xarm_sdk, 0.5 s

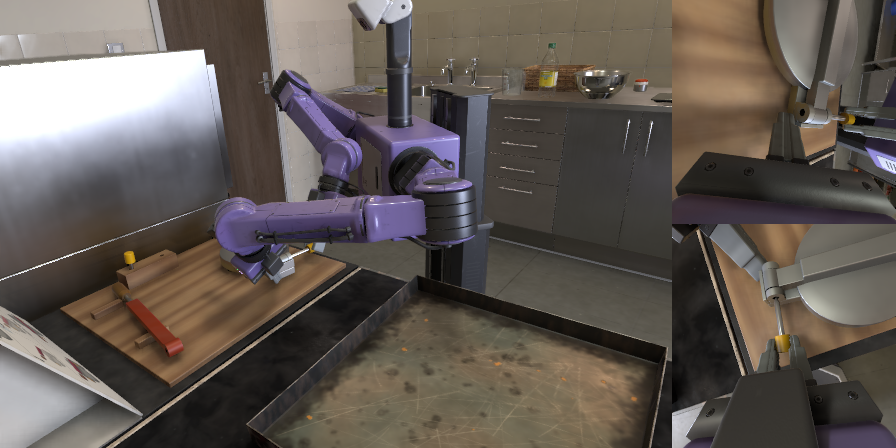R 317 192 49, 42 34 -84, 50 -86 -10, 18. L 417 275 33, -22 -56 -80, -75 -43 51, 0. Base. Camera 422 1120 489, -15 -91 -39, -98 19 -6
right.set_servo_cartesian([316.5, 191.7, 49.0, -173.2, -32.2, 26.2])
right.set_gripper_position(162)
left.set_servo_cartesian([417.0, 274.7, 33.0, 147.7, -18.7, -48.5])
left.set_gripper_position(0)
base.move(0.0, 0.0, 0.0)

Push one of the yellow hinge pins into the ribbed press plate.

right.set_servo_cartesian([340.1, 205.6, 49.1, -173.2, -32.3, 26.2])
right.set_gripper_position(2)
left.set_servo_cartesian([412.3, 271.8, 32.9, 147.5, -18.7, -48.5])
left.set_gripper_position(3)
